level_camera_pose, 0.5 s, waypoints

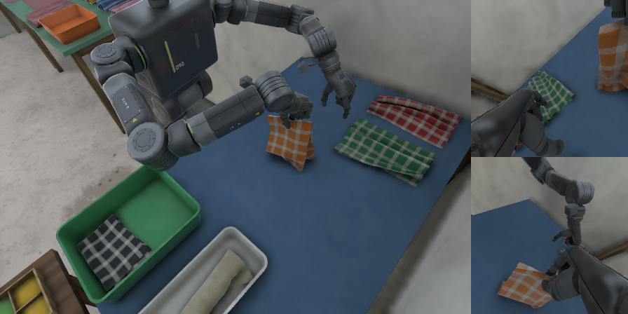R 99 572 561, 0 100 1, 66 -1 75, 0, tips 15 35 124, 17 51 125, 6 44 65, -10 42 57, -22 41 52. L 266 639 673, -1 100 0, -62 0 78, 47, tips 15 -4 124, 15 -90 125, 6 -44 74, -10 -40 66, -22 -39 60. Base. Camera 740, -9 79 61, 99 12 0
R525643390500600501566499575000t500500500i500500500m500500500r500500500l500500500 L567660418499600500438500578047t500500500i500500500m500500500r500500500l500500500 B500500500

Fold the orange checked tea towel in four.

R516648381506600507566491575000t501507498i501493497m500500501l501500500 Lm500500499
